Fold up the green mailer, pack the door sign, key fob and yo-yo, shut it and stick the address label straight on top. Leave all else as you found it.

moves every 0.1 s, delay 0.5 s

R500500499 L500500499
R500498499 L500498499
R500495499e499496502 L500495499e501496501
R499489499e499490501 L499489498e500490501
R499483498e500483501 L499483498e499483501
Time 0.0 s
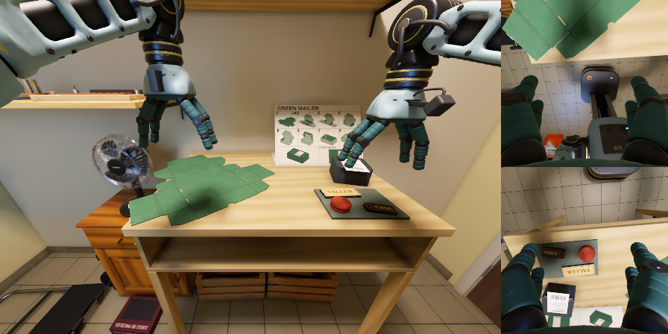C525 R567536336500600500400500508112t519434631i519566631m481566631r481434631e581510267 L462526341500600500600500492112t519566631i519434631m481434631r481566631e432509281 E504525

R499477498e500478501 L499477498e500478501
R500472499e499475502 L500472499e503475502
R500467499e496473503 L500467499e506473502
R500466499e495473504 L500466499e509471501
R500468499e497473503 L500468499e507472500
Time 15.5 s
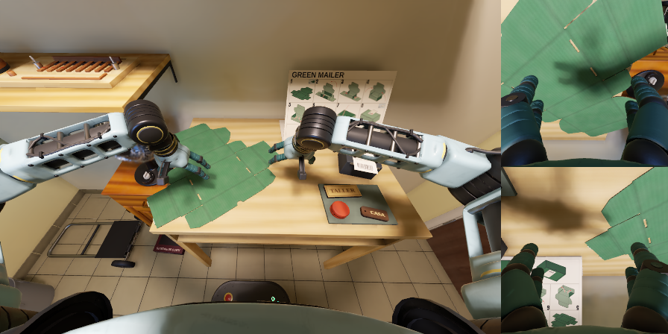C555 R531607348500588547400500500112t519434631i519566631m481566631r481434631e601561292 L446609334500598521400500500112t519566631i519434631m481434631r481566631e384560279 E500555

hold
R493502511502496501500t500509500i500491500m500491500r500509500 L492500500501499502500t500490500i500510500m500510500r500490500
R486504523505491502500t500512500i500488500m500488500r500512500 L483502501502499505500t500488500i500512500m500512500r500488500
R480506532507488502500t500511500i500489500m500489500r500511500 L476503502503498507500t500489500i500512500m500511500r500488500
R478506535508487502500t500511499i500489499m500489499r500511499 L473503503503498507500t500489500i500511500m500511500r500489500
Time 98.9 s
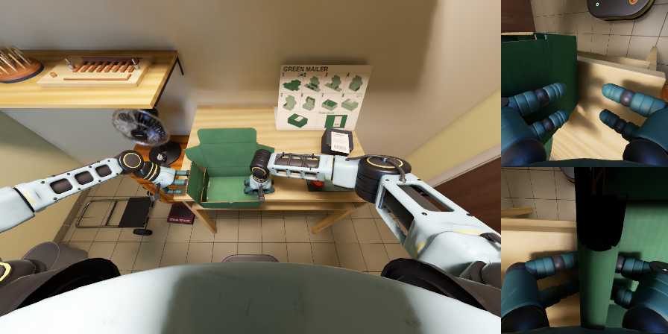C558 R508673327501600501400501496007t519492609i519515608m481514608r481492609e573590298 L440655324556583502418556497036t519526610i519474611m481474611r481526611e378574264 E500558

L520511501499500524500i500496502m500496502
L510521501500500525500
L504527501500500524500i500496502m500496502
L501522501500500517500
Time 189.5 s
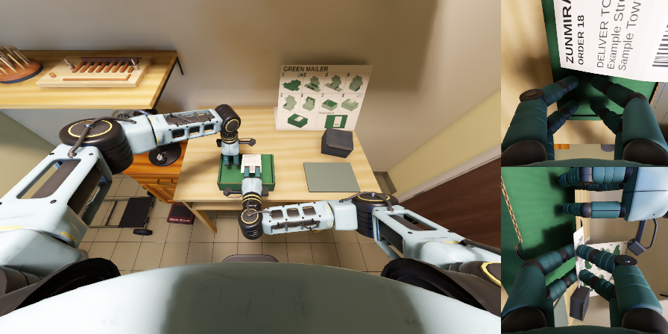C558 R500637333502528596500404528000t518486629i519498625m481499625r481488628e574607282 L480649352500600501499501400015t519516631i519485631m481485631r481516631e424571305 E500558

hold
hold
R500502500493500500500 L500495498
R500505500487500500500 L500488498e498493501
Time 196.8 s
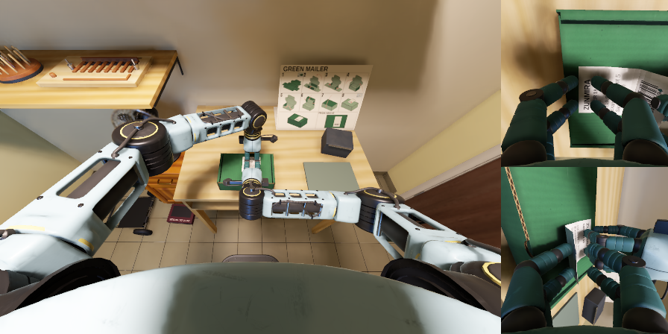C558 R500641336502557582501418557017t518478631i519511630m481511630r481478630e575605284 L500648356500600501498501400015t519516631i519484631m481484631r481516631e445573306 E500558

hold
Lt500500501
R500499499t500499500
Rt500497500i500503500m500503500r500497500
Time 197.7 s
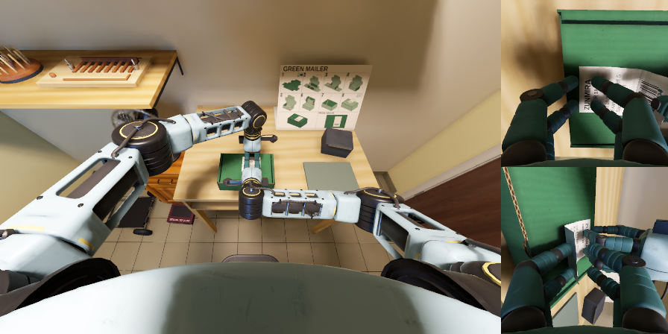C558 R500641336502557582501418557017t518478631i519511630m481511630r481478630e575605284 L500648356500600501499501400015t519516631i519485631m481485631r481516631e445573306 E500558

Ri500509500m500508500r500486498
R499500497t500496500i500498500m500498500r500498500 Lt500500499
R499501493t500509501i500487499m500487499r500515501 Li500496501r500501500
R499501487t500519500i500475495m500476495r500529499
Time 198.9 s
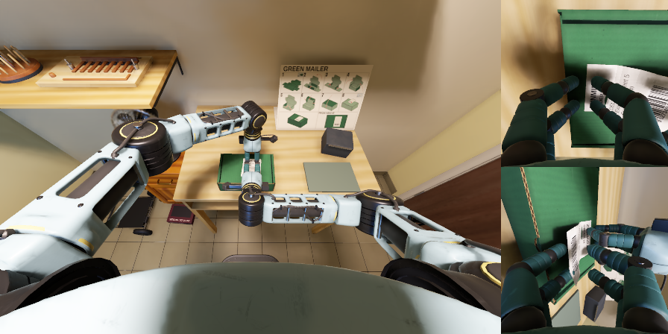C558 R500640330501557582501418557018t519473630i519508625m481508625r481482628e575606282 L500648356500600501498501400015t519516630i519485631m481485631r481516631e445573306 E500558

Rr500497500
Rr500502500
R500500499r500505501
Rr500507501 Lm500497501
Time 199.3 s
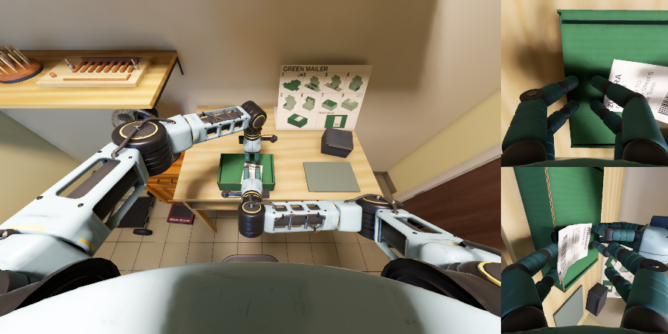C558 R500639325501557582501418557062t519460631i519538631m481538631r481453631e575607281 L500648356500600501499501400015t519516631i519485631m481485631r481516631e445573307 E500558

Rr500508501
Rr500507501 Li500495502
Rr500507500
hold
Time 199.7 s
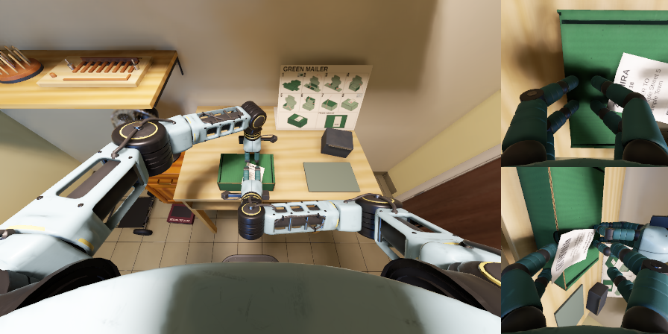C558 R500640324502557582501418557064t519460631i519540631m481539631r481449630e575607281 L500649356500600501499501400015t519516631i519485631m481485631r481516631e445573306 E500558

Rr500504500
Rr500503500
hold
Lm500496502
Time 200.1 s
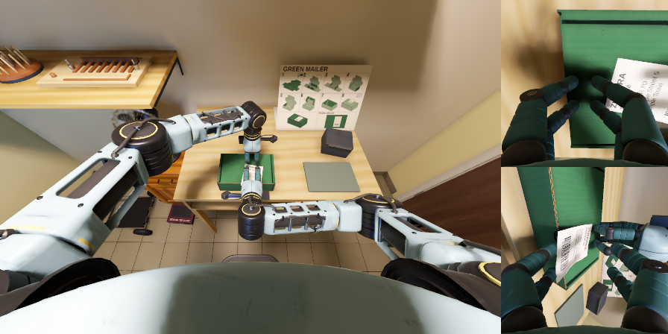C558 R500640324502557582501418557064t519460631i519540631m481539631r481457631e575607281 L500649356500600501499501400015t519516631i519485631m481485631r481516631e445573306 E500558

hold
hold
Rr500499500
hold
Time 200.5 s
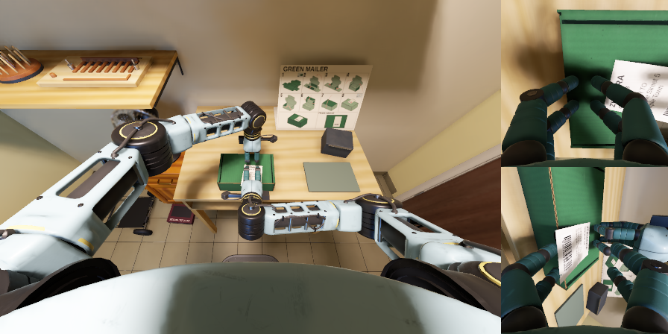C558 R500640324502557582501418557064t519460631i519540631m481539631r481461631e575607281 L500649356500600501499501400015t519516631i519485631m481485631r481516631e445573306 E500558

Li500494502
Rr500498500
hold
hold
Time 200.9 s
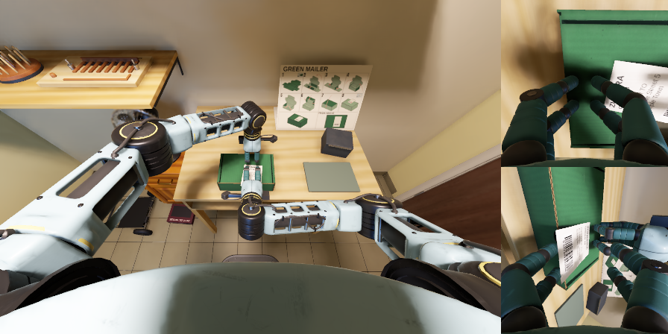C558 R500640324502557582501418557064t519460631i519540631m481539631r481462631e575607281 L500649356500600501499501400015t519516631i519485631m481485631r481516631e445573307 E500558

Lm500495502
Rr500499500
hold
hold
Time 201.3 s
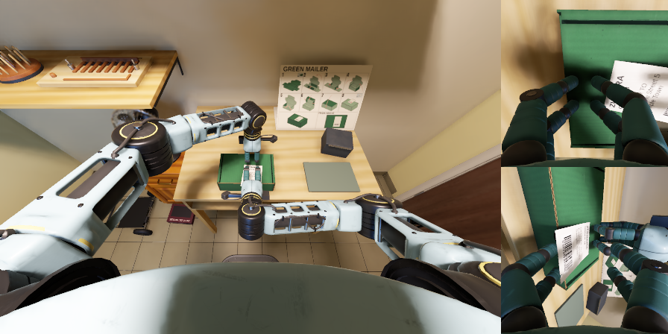C558 R500640324502557582501418557064t519460631i519540631m481539631r481461631e575607281 L500649356500600501499501400015t519516631i519484631m481485631r481516631e445573307 E500558

hold
hold
hold
hold
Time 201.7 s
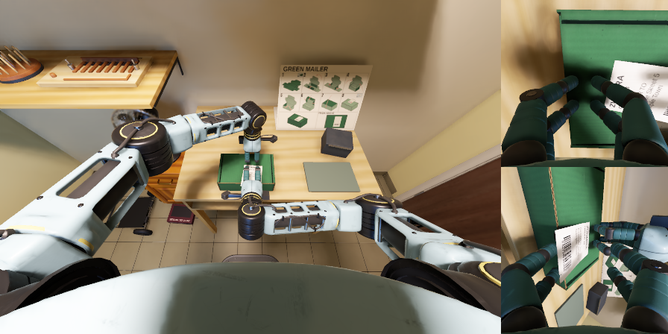C558 R500640324502557582501418557064t519460631i519540631m481539631r481460631e575607281 L500649356500600501499501400015t519516631i519484631m481485631r481516631e445573307 E500558

hold
Li500495502
hold
hold
hold
hold
hold
Lm500494502
hold
hold
hold
Rr500501500
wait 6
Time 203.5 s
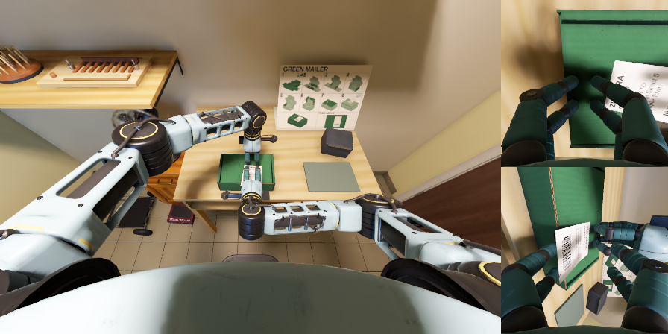C558 R500640324502557582501418557064t519460631i519540631m481539631r481460631e575607281 L500649356500600501499501400015t519516631i519484631m481485631r481516631e445573307 E500558

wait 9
R499501500500501501500r500499500
R499502499501502501500 Lm500493502
R499503498501503500500
R500504497501504500500
R500504497501505500500
R499505497501505500500
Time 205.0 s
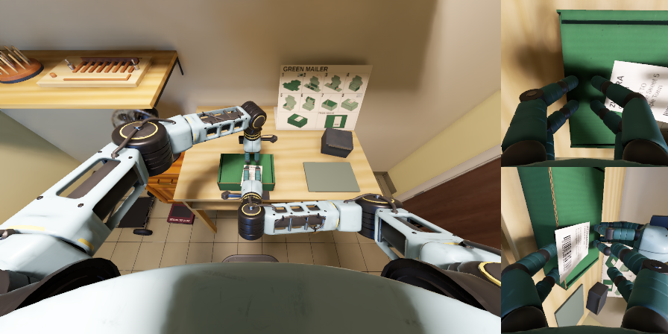C558 R500640324502557582501418557064t519460631i519540631m481539631r481460631e575607281 L500649356500600501499501400015t519516631i519484631m481485631r481516631e445573307 E500558

R499505497501505500500
R499506498502505500500
R500505498502505500500 Li500496502
R500505498502505499500
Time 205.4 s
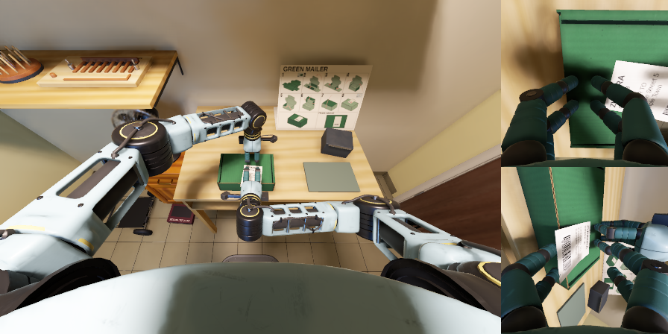C558 R500641324504557582503418556064t519460631i519540631m481539631r481460631e573608280 L500649356500600501499501400016t519516631i519484631m481484631r481516631e445573307 E500558

R500504498501505499500
R500504498501505500500 Lm500493503
R500504498501504500500r500501500
R500505497502504500500
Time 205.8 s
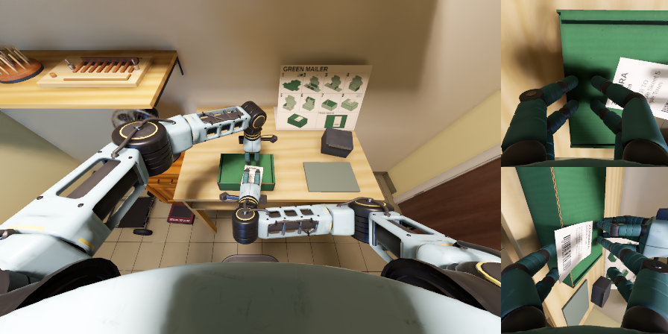C558 R500642323509555583507417555064t519460631i519540631m481539631r481460631e571610279 L500649356500600501499501400016t519516631i519484631m481484631r481516631e445573307 E500558

R499505497502504499500
R499504497502504499500r500499500
R499504497501504499500r500498500 Li500496502
R500503496501505500500
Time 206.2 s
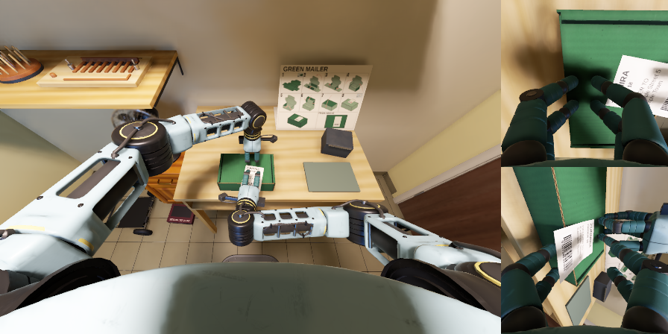C558 R500644322514554583509416553064t519460631i519540631m481539631r481460631e568611278 L500649356500600501499501400015t519516631i519484631m481485631r481516631e445573307 E500558

R500503496502505500500
hold
Lm500493502
hold
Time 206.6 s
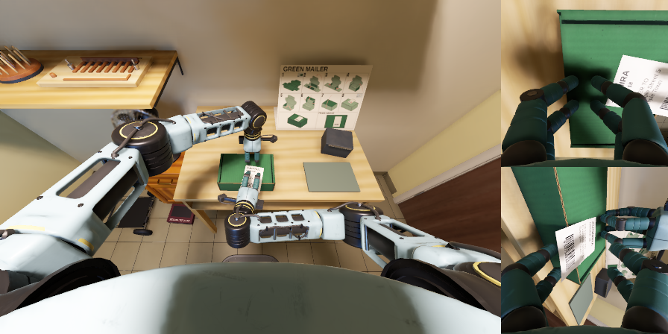C558 R500645322518551584511414550064t519460631i519540631m481539631r481462631e566612277 L500649356500600501499501400015t519516631i519485631m481485631r481516631e445573306 E500558

hold
hold
hold
hold
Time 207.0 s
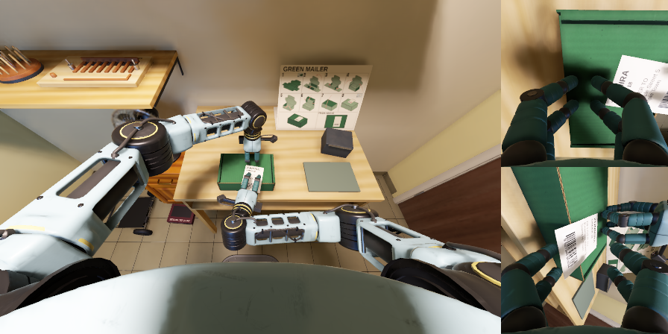C558 R500646321522550584513413548064t519460631i519540631m481539631r481460631e564613276 L500649356500600501499501400016t519516631i519484632m481485631r481516631e445573307 E500558

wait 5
Li500497501
hold
hold
hold
hold
Lm500492501
hold
hold
Lm500493502
hold
Lm500494502
hold
L499506499m500495502
Lm500495503
hold
hold
Lm500496502
hold
Lm500496502
hold
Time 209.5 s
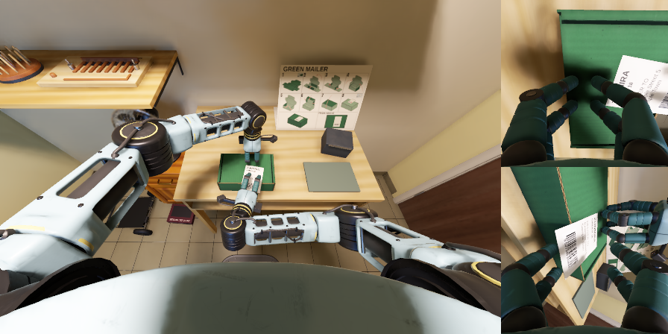C558 R500646321522550584513413548064t519460631i519540631m481539631r481460631e564613276 L500649356500600501499501400015t519516631i519484631m481483631r481516631e445573307 E500558

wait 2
R499503500503499499500t500506500i500494500m500494500r500506500
R498505499506498499500t500512500i500488500m500488500r500512500 Lm500497502
R497507498509497498500t500512500i500488500m500488500
R497507498510497498500t500504500i500496500m500497500r500504500 Li500496502
R498507498511497497500t500507499i500488498m500488498r500512498
R498507498511497498500t500503500i500496500m500496500r500505500
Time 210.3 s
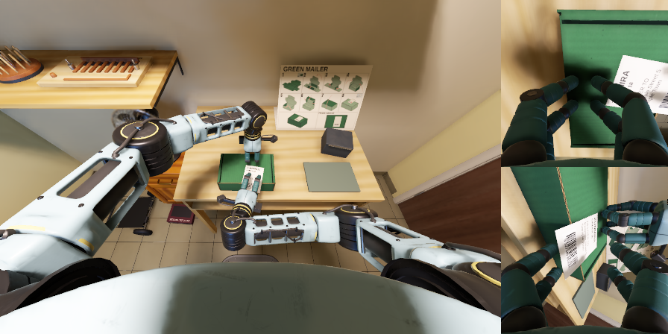C558 R500646321522549584513413548063t519461631i519539631m481539631r481460631e564613276 L500649356500600501499501400015t519516631i519485631m481484631r481516631e445573307 E500558

R498507498511497498500t500509498i500487497m500487497r500514497
R498507499510497498500t500501500i500500501m500500501r500501500 Lm500497502
R498506499508497498500m500502501r500498501e497504494
R498505499506497498500t500497501r500495501e498504493 Li500495501
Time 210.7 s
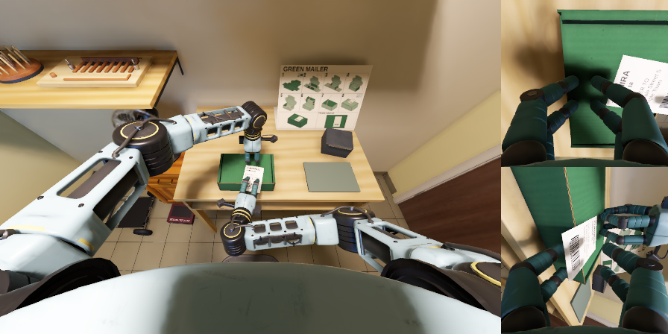C558 R499648320521539590509408538042t519471631i519529631m481529631r481470631e563614275 L500649356500600501499501400015t519516631i519485631m481484631r481516631e445573307 E500558

R499503499504498499500e499504494
hold
Ri500501500 Lm500498502
R500500500
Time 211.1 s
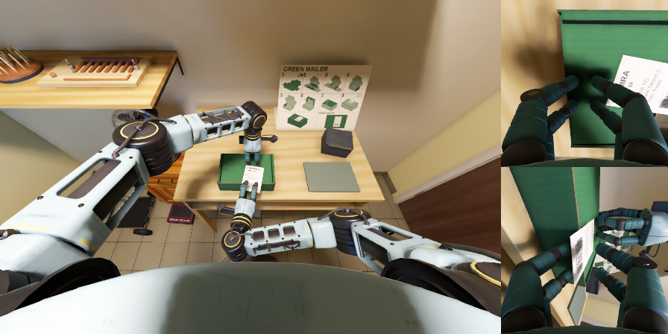C558 R499650320519528594506404527031t519476630i519523631m481523631r481478630e562614274 L500649356500600501499501400015t519516631i519485631m481484631r481516631e445573307 E500558

hold
hold
R500501499t500505500i500495500m500494500r500505500
R500502498
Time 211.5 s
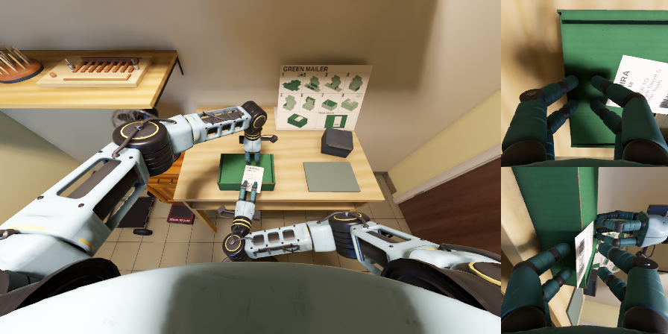C558 R498651320517524595504403524035t519475631i519525631m481525631r481475631e561615273 L500648356499600502499502400016t519516631i519484631m481484631r481516631e445573307 E500558

R500502497t500505500i500495500
R499502497t500505500i500495500m500494500r500505500
Rt500505500i500495500m500494500r500504500
Rt500505500i500495500m500494500r500504500
Rt500505500i500495500m500494500r500504500
Rt500505500i500495500m500494500r500504500
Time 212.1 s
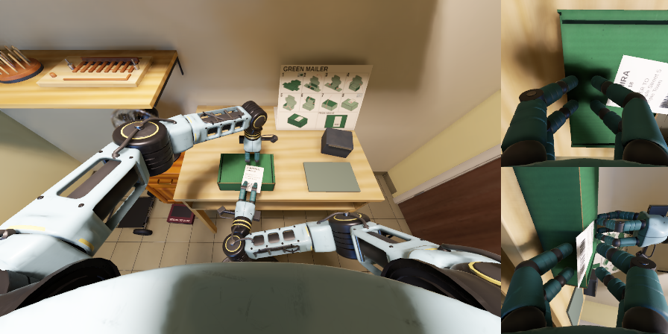C558 R498651319517524595504403524026t519479631i519521631m481521631r481479631e561615272 L500648356499600502498502400016t519516631i519484631m481484631r481516631e445573307 E500558

Rt500505500i500495500m500494500r500504500
Rt500505500i500495500m500494500r500504500 Lm500498501
Rt500505500i500495500m500494500r500504500 Li500497501
Rt500505500i500495500m500495500r500504500
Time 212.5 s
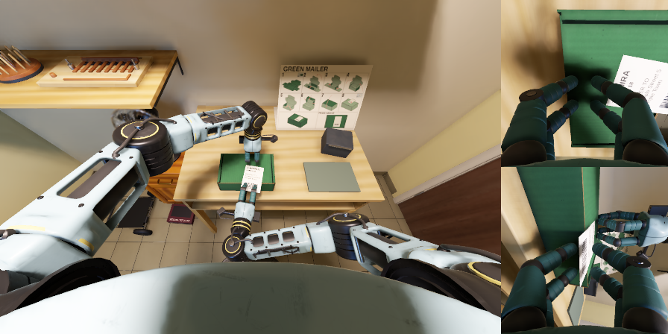C558 R498651319517524595504403524015t519485631i519516631m481514631r481483631e561616272 L500648356499600502498502400016t519516631i519484631m481484631r481516631e445573307 E500558

Rt500505500i500495500r500504500 Li500497502
Ri500495500r500504500
Rt500500499i500500499r500504501
Rt500503499i500496498m500495498r500502499 Lm500499502
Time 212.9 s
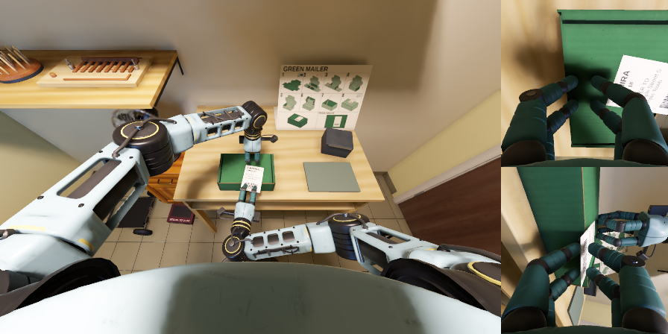C558 R498651319517524595504403524004t519491631i519511631m481508631r481487631e561616272 L500648356500600502499502400016t519516631i519484631m481484631r481516631e445573307 E500558

Rt500508496i500489494m500488494r500509496
Rt500512495i500482491m500481490r500515492 Lm500499501
Rt500513493i500480489m500479488r500518490
Ri500481490
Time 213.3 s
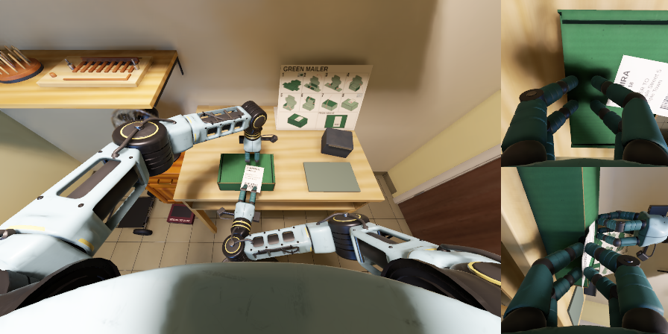C558 R498651319517524595504403524000t519493632i519508632m481506632r481491631e561616272 L500648356500600502499502400016t519516631i519484631m481484631r481516631e445573307 E500558

hold
Rt500512494
Li500497501
R501497500r500516492
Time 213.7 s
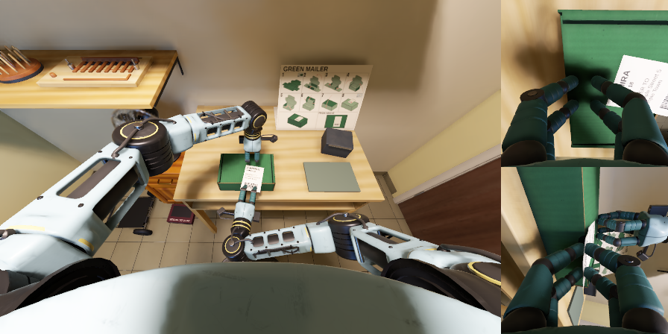C558 R498651319517524596504403524000t519495631i519506631m481505631r481492631e561616272 L500648356500600502499502400015t519516631i519484631m481484631r481516631e445573307 E500558

R501491501e505502496
R501484502e507502495
R501481504500499500500
R501479506500497500500 L499502498
R501479507500496500500 L498495497
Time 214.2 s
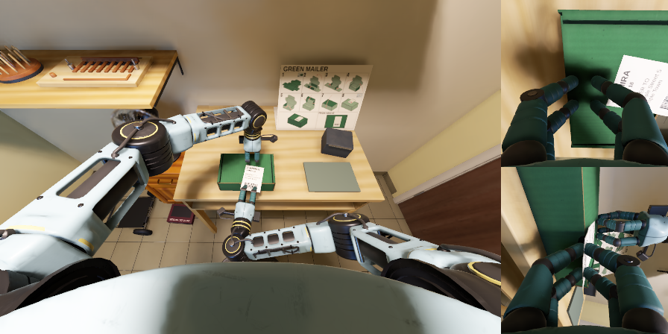C558 R498651319517524596504403524000t519495630i519506631m481504631r481493630e561615272 L500648356500600502499502400015t519516631i519485631m481485631r481516631e445573306 E500558

R501479509501495500500 L499484497i500497501
R502480511501494500500 L499469497
R502482512501493500500 L499461496i500501499m500501499
R503487513501493500500 L499461496i500502499
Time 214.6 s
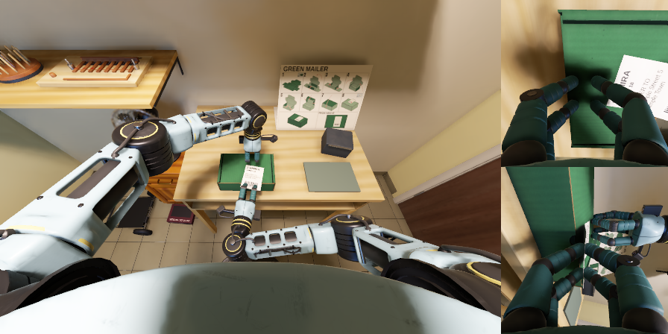C558 R498647320517525595504403524000t519495630i519506631m481504631r481493630e564616272 L500648356500600502499502400015t519516631i519485631m481484631r481516631e445573306 E500558

R502492514501494500500 L500470496
R502497515501495500500
R502501517500496500500 Li500501500
R501505517500496501500
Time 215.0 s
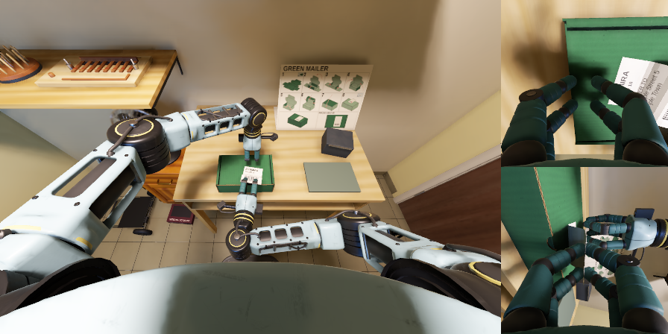C558 R499640322511525596503403525000t519495630i519506631m481504631r481493630e568613273 L500643354500600500499500400018t519516631i519482632m481483632r481516631e442569306 E500558

R501505515 L499499499
hold
hold
R500500500
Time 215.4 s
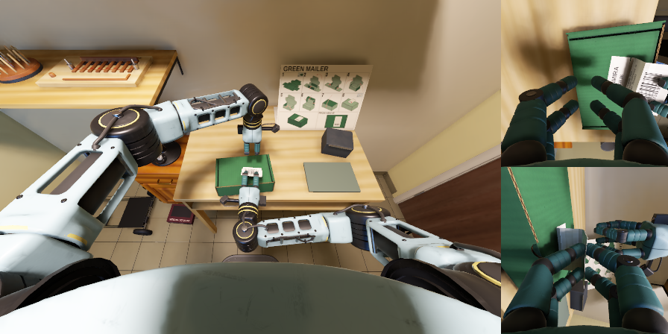C558 R499638328505524597501403524000t519495630i519506631m481504631r481493630e572611276 L500634354500600500499500400016t519516631i519484631m481484631r481516631e440566307 E500558

hold
hold
hold
hold
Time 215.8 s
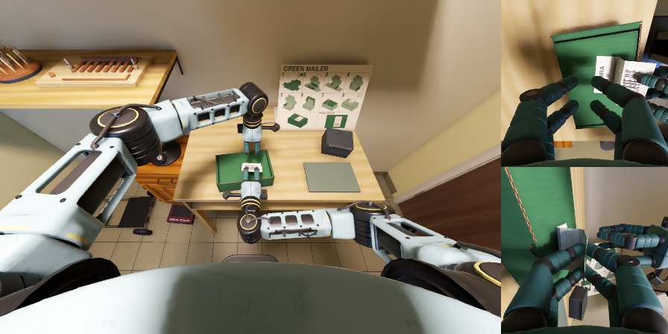C558 R499639332502524597501403524000t519495630i519506631m481504631r481493630e573610277 L500633354500600500499500400016t519516631i519484631m481485631r481516631e440566307 E500558

R500500498
hold
hold
R499499498
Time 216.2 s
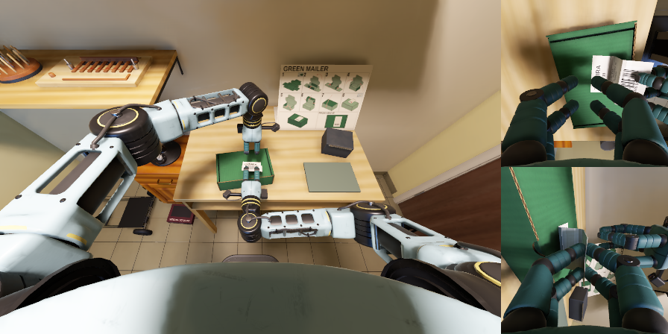C558 R499639332501525597501403524000t519495630i519506631m481504631r481493630e573610277 L500634354500600500499500400015t519516631i519484631m481485631r481516631e440566307 E500558

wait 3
L487500496500493500500e487496500
L475501493500487500500
R500499499500500500500 L466503490500486500500
R499499499498500500500 L464506487500489500500
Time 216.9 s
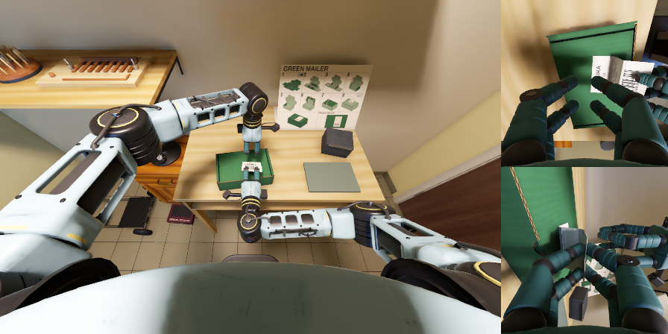C558 R499639332502525597501403525000t519495630i519506631m481504631r481493630e573610277 L500634354500600500499500400015t519516631i519484631m481485631r481516631e440566307 E500558

R499498498494500500500e501497504 L465511484
R500498498489500500500 L467516482500497500500
R500497499484501500500 L473520483
R500497499480501501500 L481523486
R499496499477501501500 L489525491
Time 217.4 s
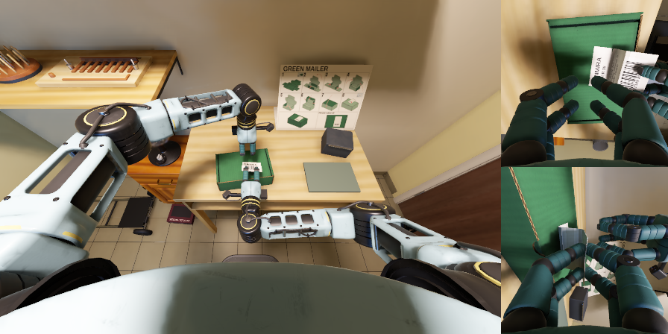C558 R499639332501525597501403525000t519495630i519506631m481504631r481493630e573610277 L492634352500600501511501401015t519516631i519484631m481484631r481516631e430565307 E500558

R499496499477500501500e499495507 L495526495
R499496499480500501500 L499522498
R499497499484500501500 L500517499
R499497499490500500500 L500510499
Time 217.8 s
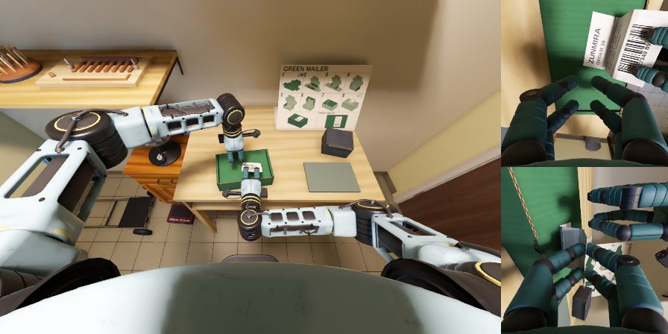C558 R499639332502537593501407537000t519495630i519506631m481504631r481493630e574609278 L482640347500600501515501401015t519516631i519484631m481484631r481516631e420568304 E500558

R499496498494500500500 L500505499
R499494498
R499490498
R499487498 L500503499
